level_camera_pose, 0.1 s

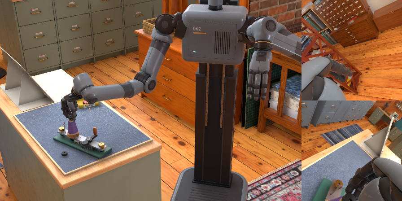R -398 938 1710, -1 100 0, -70 -1 71, 23, tips 17 24 124, 25 64 124, 6 63 124, -14 43 56. L 352 663 1375, 1 100 0, 28 0 96, 96, tips 17 13 122, 29 -106 123, 6 -107 125, -18 -107 121. Base. Camera 1094, -1 45 89, 100 3 0
R400734678499600500430499571023t500500500i500500500m500500500r500500500 L588666594501600500528500596096t500500500i500500500m500500500r500500500 B500500500

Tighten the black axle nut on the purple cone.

R401734678499600500404499529028t500498500i500503500m500503500r500499500
